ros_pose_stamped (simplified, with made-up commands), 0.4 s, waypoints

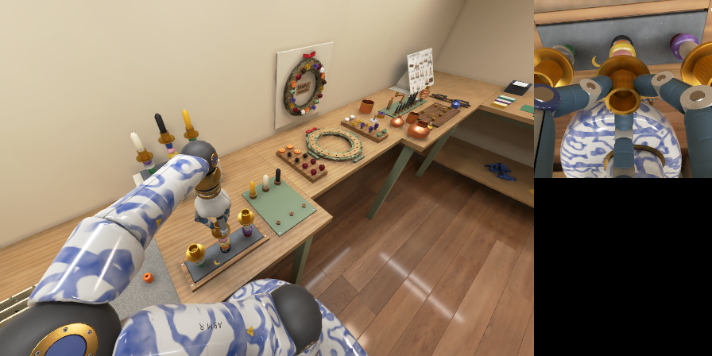R 366 6 162, 0 -1 -100, -57 -82 1, 21, tips 0 -19 145, 16 9 146, -15 10 145. Base. Camera 6 101 682, 58 -43 -69, -60 -80 0
pose: {position: {x: 0.3656, y: 0.0063, z: 0.1616}, orientation: {x: 0.955, y: -0.297, z: 0.000, w: 0.005}}
gripper: {position: 0.0210}
thumb: {thumb_x: 0.0000, thumb_y: -0.0188, thumb_z: 0.1451}
index: {index_x: 0.0165, index_y: 0.0094, index_z: 0.1457}
middle: {middle_x: -0.0148, middle_y: 0.0097, middle_z: 0.1452}
base: {forward: 0.0000, left: 0.0000, turn_left: 0.000}

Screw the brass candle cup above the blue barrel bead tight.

pose: {position: {x: 0.3643, y: 0.0075, z: 0.1611}, orientation: {x: 0.736, y: -0.677, z: -0.001, w: 0.004}}
gripper: {position: 0.0060}
thumb: {thumb_x: 0.0000, thumb_y: 0.0054, thumb_z: 0.1313}
index: {index_x: -0.0158, index_y: -0.0089, index_z: 0.1212}
middle: {middle_x: 0.0148, middle_y: -0.0087, middle_z: 0.1223}
base: {forward: 0.0004, left: -0.0002, turn_left: -0.001}
